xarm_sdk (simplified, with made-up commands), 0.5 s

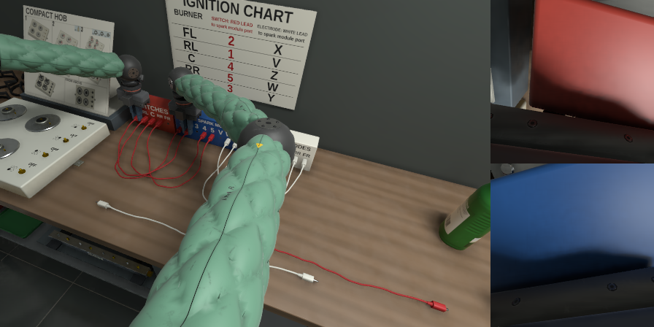R 956 121 52, 0 0 -100, -4 -100 0, 14. L 966 350 53, 0 8 -100, -4 -100 -8, 14. Base. Camera 231 -292 663, 71 16 -69, 29 -96 7
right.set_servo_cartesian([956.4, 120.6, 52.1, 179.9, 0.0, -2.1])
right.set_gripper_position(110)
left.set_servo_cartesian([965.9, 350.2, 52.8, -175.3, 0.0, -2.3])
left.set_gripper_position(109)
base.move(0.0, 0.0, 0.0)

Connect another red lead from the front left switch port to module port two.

right.set_servo_cartesian([959.9, 120.1, 52.7, 180.0, -0.5, -2.1])
right.set_gripper_position(226)
left.set_servo_cartesian([969.0, 350.6, 52.1, -175.2, -0.5, -2.3])
left.set_gripper_position(225)
base.move(-0.2, 0.0, 0.0)
